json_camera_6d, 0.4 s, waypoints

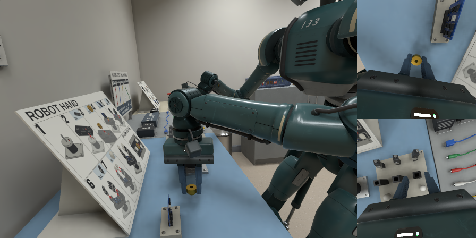R 41 5 896, -46 87 17, -4 -21 98, 42. L 32 166 470, 8 97 22, -99 4 16, 24. Base. Camera 301, -8 -97 -22
{"right": {"position": [0.041, 0.005, 0.896], "rotation": [-0.887, -0.441, -0.138, -0.045, -0.214, 0.976], "gripper": 0.042}, "left": {"position": [0.032, 0.166, 0.470], "rotation": [-0.151, 0.233, -0.961, -0.985, 0.041, 0.165], "gripper": 0.024}, "base": [0.000, 0.000, 0.000]}

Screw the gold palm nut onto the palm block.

{"right": {"position": [0.041, 0.005, 0.896], "rotation": [-0.887, -0.441, -0.138, -0.045, -0.214, 0.976], "gripper": 0.042}, "left": {"position": [0.032, 0.043, 0.566], "rotation": [0.042, 0.221, -0.974, -0.996, 0.089, -0.023], "gripper": 0.001}, "base": [0.000, 0.000, 0.000]}
